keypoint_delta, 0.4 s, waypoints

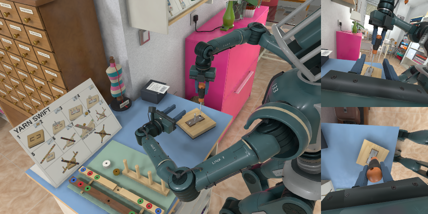R 152 704 953, 0 100 0, 95 0 -32, 33. L 35 728 849, 71 -2 71, 71 0 -71, 50. Base. Camera 909, -4 64 77, 100 6 0

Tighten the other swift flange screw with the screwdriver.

R500494499534500495467500506 L500500500 B500500500
